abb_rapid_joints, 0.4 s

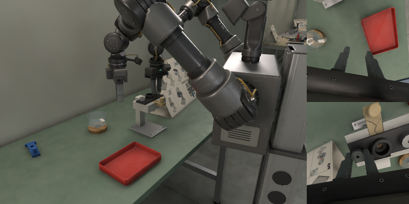R joints 142 6 -128 113 -42 36 -144, 445 -78 190, 0 0 -100, 35 94 0, 26. L joints 141 17 -128 104 -59 42 -147, 496 173 240, 0 0 -100, -65 76 0, 37. Torso joints 613. Camera 40 915 570, 36 -85 -38, -92 -39 0
T_ROB_R: MoveAbsJ [141.6,5.5,-128.1,113.2,-41.6,36.2,-143.9], vmax, fine, tool0;
T_ROB_R: g_MoveTo 26.4;
T_ROB_L: MoveAbsJ [141.4,17.1,-128.3,104.5,-58.9,42.1,-147.3], vmax, fine, tool0;
T_ROB_L: g_MoveTo 37.1;
Set_torso [613.2];

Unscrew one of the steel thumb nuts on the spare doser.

T_ROB_R: MoveAbsJ [141.9,5.4,-128.5,113.4,-41.0,36.2,-151.2], vmax, fine, tool0;
T_ROB_R: g_MoveTo 41.4;
